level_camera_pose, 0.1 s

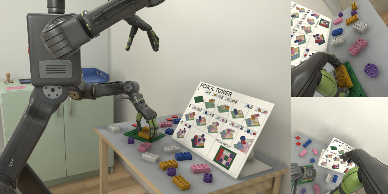R -14 122 1263, 0 100 0, 97 0 24, 96, tips 15 -12 123, 21 106 124, 4 106 125, -13 107 122, -28 104 102. L 14 515 1299, 1 100 0, -78 1 63, 57, tips 15 -11 124, 24 -83 125, 7 -84 125, -10 -42 56, -22 -41 51. Base. Camera 549, 1 26 97, 100 -3 0
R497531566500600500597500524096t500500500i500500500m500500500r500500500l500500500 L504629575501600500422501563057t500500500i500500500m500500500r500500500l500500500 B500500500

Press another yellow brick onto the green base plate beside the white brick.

L503630575501600501422500563043t503462491i499520497m499518496r500501501
